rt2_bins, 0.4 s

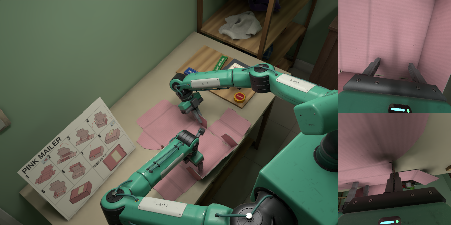R 605 -100 33, -67 -3 -74, 5 -100 0, 2. L 476 72 16, 0 -15 -99, -100 -2 0, 82. Base. Camera 0 525 1253, 49 -36 -80, -65 -75 -6

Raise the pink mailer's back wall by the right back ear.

0 121 127 136 132 71 126 255 128 128 128 128 128 128 65 128 128 128
